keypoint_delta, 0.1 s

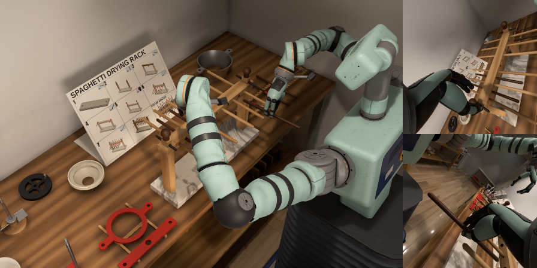R 239 1003 1074, -6 99 -9, -63 -10 -77, 5, tips 12 34 104, 19 51 107, 4 51 107. L -35 864 901, 0 100 0, 33 0 -94, 35, tips 12 -16 105, 18 -63 105, 4 -63 105. Base. Camera 1250, 0 72 70, 100 -1 0

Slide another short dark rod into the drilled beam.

R496499505496500496502501504t500509497i500496499m500495498 L500500500498500504501500496t500501500i500499500m499500501
